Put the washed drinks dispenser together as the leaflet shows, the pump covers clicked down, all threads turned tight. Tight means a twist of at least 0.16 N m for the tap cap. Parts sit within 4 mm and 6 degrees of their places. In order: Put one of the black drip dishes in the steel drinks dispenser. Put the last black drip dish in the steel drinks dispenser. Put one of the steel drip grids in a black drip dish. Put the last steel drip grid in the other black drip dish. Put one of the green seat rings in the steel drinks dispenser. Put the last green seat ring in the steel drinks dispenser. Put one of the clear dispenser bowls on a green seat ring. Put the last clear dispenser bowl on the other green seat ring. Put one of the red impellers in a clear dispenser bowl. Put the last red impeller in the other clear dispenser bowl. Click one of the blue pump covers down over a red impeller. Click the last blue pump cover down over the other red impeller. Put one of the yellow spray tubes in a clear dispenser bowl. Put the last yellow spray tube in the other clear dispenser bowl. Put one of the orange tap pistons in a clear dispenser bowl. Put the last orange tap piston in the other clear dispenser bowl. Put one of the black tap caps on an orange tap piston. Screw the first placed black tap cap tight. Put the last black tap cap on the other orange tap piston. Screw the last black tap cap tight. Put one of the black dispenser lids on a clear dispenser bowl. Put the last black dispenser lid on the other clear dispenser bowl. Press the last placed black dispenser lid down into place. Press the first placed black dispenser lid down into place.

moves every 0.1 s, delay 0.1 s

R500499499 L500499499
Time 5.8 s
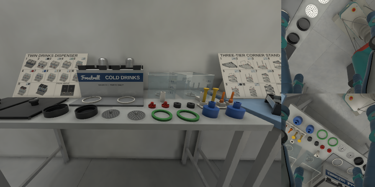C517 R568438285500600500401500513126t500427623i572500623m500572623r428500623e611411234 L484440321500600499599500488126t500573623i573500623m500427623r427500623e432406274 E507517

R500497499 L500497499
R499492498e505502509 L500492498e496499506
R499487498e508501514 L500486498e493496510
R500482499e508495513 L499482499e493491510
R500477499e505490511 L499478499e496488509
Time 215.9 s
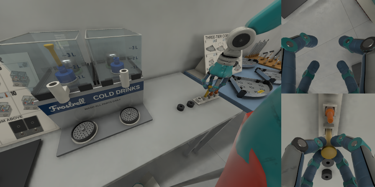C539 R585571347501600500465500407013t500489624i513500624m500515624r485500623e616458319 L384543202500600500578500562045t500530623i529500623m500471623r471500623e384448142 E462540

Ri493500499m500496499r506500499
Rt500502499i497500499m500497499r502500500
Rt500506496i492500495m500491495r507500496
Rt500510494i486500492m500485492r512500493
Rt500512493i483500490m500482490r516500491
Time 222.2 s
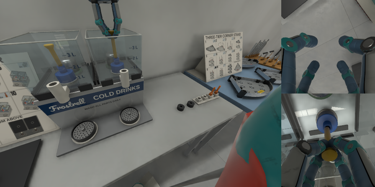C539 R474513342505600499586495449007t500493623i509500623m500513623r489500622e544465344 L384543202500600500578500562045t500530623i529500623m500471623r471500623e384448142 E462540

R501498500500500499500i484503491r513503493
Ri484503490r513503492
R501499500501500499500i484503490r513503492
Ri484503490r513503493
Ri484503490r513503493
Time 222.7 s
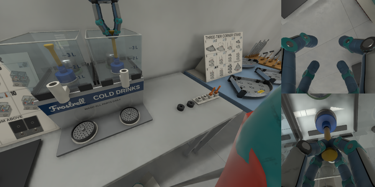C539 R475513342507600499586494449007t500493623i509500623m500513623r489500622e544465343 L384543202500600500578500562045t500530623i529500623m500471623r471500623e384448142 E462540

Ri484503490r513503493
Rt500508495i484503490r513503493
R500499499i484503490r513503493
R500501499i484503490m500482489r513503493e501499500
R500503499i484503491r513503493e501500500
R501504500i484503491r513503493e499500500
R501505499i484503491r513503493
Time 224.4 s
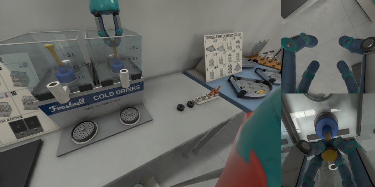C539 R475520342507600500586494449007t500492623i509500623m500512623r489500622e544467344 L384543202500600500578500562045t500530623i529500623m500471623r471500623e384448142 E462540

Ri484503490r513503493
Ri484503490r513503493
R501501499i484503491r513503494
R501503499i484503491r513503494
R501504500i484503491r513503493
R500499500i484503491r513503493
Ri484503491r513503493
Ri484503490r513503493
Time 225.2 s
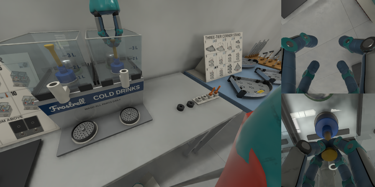C539 R474520342507600500586494449007t500492623i509500623m500512623r489500623e544467344 L384543202500600500578500562045t500530623i529500623m500471623r471500623e384448142 E462540

R501499499i484503490r513503493
Ri484503490r513503493
Ri484503490r513503493
Rt500507496i487502492m500485492r510503494
Rt500503498i495501497m500494497r504501498
Rt500499500i501500500m500501500r499500500
Rt500498500i502500500m500502500r498500500
Rt500497500i503500500m500503500r497500500
Rt500496500i504500500m500503500r496500500
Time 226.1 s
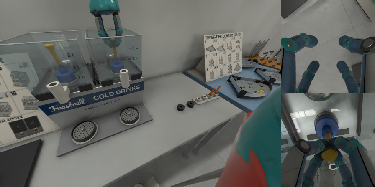C539 R475520342507600500586494449010t500491623i511500624m500515624r488500623e544467344 L384543202500600500578500562045t500530623i529500623m500471623r471500623e384448142 E462540

Rt500488500i512500500m500510500r489500500
Rt500489500m500508500r491500500
Ri508500500m500505500
Rm500501500
hold
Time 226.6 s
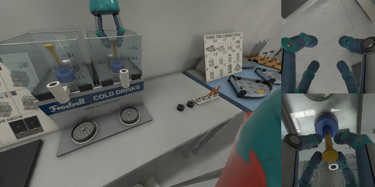C539 R475520342507600500586494449031t500479623i521500623m500523623r478500623e544467344 L384543202500600500578500562045t500530623i529500623m500471623r471500623e384448142 E462540

Rt500499500
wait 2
R501489499
R502479500
R509473500500502500500
R518473501500504500500t500504500i496500500m500496500r503500501
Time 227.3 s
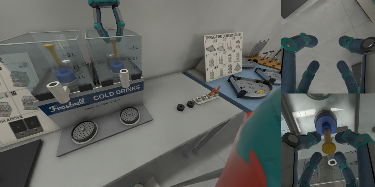C539 R475514342507600500585494448032t500477623i523500623m500523623r477500623e544466344 L384543202500600500578500562045t500530623i529500623m500471623r471500623e384448142 E462540

R532477503500508501500t500503499i495500498m500495498r503500499
R544482505501512501500t500506498i490500496m500490496r509500497
R552488505501514501500t500501500i498500500m500498500r502500500
R553493504500515501500t500503499i495500499m500495499r505500499
R553501504500515502500t500499501i503500502m500503502r498500502
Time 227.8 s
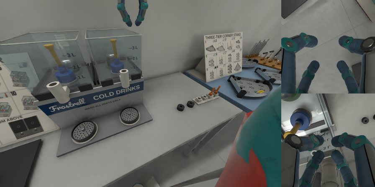C539 R496505344505600500574497433021t500482622i516500622m500516622r482500622e563460344 L384543202500600500578500562045t500530623i529500623m500471623r471500623e384448142 E462540

R552507504500514502500t500502499i497500499m500497499r503500499e554492486
R551514504500514501500t500499501i503500501m500503501r498500501
R548519503501514501500
R546524503501515501500
R544527503501515501500m500502501
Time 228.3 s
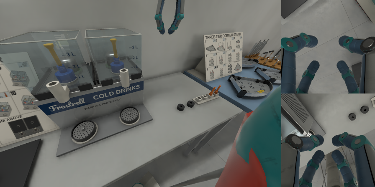C539 R523512347501600501553500415022t500482623i517500622m500517622r482500623e591457336 L384542202500600500578500562045t500530623i529500623m500471623r471500623e384448142 E462540

R543530503500514501500
R542531502500514502500
R542532502501514502500
R542531502501514501500
R542531502501515501500
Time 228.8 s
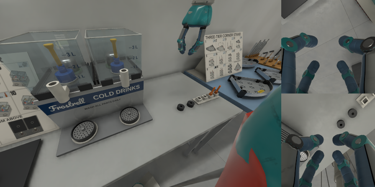C539 R548531349499600502526502404024t500481623i518500623m500519623r482500623e611453322 L384542202500600500578500562045t500530623i529500623m500471623r471500623e384448142 E462540

R543530503501515501500
R544529503501514502500
R544528502501514502500
R544528502501514501500
R544528502501515501500
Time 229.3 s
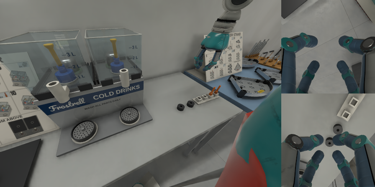C539 R571548350497600504499504400024t500481623i518500623m500519623r482500623e617448314 L384542202500600500578500562045t500530623i529500623m500471623r471500623e384448142 E462540

R545527502501514501500
R545526502501513501500
R540525502501508501500
R533523501
R522519501
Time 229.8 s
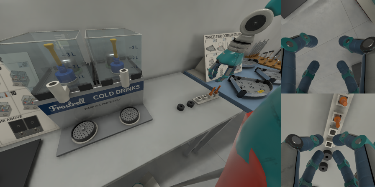C539 R593562351496600505481505402024t500481623i518500623m500519623r482500623e619450313 L384542202500600500578500562045t500530623i529500623m500471623r471500623e384448142 E462540

R511514501
R504507500
hold
hold
hold
hold
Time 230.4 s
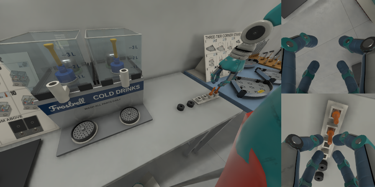C539 R596566352496600506481505402024t500481623i518500623m500519623r482500623e619452314 L384542202500600500578500562045t500530623i529500623m500471623r471500623e384448142 E462540

R499499500
hold
hold
R500499500
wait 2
R498506497
R496514495
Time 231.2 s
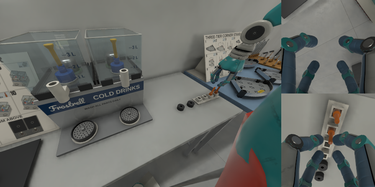C539 R595567352496600506481505402024t500481623i518500623m500519623r482500623e618452314 L384542202500600500578500562045t500530623i529500623m500471623r471500623e384448142 E462540

R497517496
R500516498
R501509499
hold
hold
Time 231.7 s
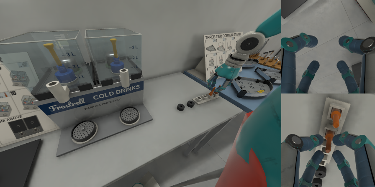C539 R594574350496600506481505402024t500481623i518500623m500519623r482500623e618458317 L384542202500600500578500562045t500530623i529500623m500471623r471500623e384448142 E462540

Rt500504500i497500500m500496500r504500500
R500499500t500505500i496500500m500495500
Rt500505500m500495500r505500500
Rt500505500i496500500m500494500r505500500
Rt500505500i496500500m500494500r505500500
Rt500505500i496500500m500494500r505500500
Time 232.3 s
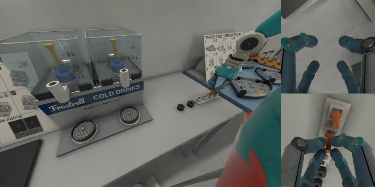C539 R594574350496600506481505402011t500488623i514500623m500513624r487500623e618458317 L384542202500600500578500562045t500530623i529500623m500471623r471500623e384448142 E462540

Rt500505500i495500500m500494499r505500500
Rt500502500i495500500m500498499r505500500
Rt500499500i495500500m500499499
Rt500503498i498500499m500495498r503500498
Rt500507496i494500496m500490495r508500495
